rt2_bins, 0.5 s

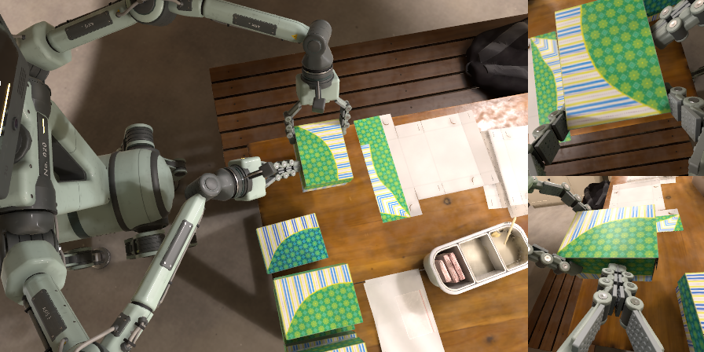R 640 -125 134, 78 20 -59, -2 -94 -35, 0. L 717 -56 118, 0 -50 -86, -100 1 0, 110. Camera 534 -348 969, 4 25 -97, 98 -19 0

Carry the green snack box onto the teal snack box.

0 128 128 139 128 128 128 255 128 128 139 128 128 128 26
